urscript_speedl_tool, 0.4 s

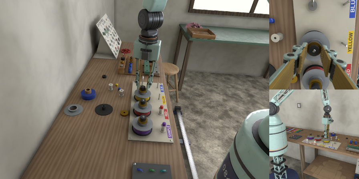R 78 511 834, 0 100 0, 98 0 -21, 36. Base. Camera 610, 3 55 84, 100 -6 0

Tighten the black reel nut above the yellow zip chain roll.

speedl(in_tool([0.000, 0.000, 0.000, -0.01, 0.01, -1.54]), a=5)
rq_move(202)
set_base([0.000, 0.000, 0.000])
